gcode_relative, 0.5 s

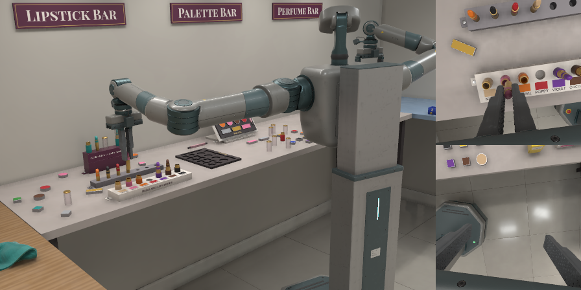R 381 -474 308, 0 0 -100, 0 -100 0, 128. L 324 775 141, 0 0 -100, 26 -97 0, 13. Base. Camera -1314 1193 622, 87 -42 -26, -45 -89 -3

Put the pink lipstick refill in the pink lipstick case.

T1 G91 G1 X0.3 Y0.0 Z-0.1
T2 G91 G1 X-1.9 Y0.2 Z-0.2 A0.0 B0.0 C0.0 S0.4
